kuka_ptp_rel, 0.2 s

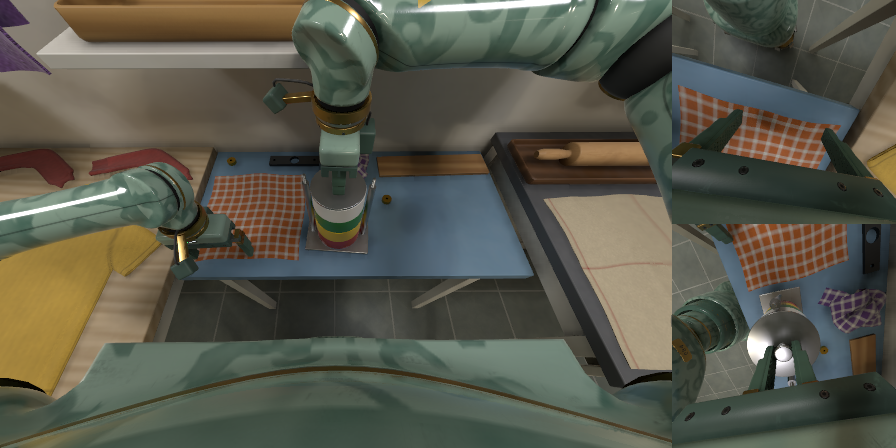R joints 109 16 -91 107 -116 107 -30, 412 -7 202, 0 1 -100, 100 -4 0, 23. L joints 66 64 -78 135 100 -106 106, 345 249 46, -1 0 -100, -5 100 0, 110. Torso joints 269. Base. Camera 161 0 505, 48 0 -88, -1 -100 0

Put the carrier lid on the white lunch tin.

R: PTP_REL {A1 -0.08, A2 -0.04, A3 -0.08, A4 -0.13, A5 -0.02, A6 -0.05, A7 -0.07}
R: GRIP(44.7)
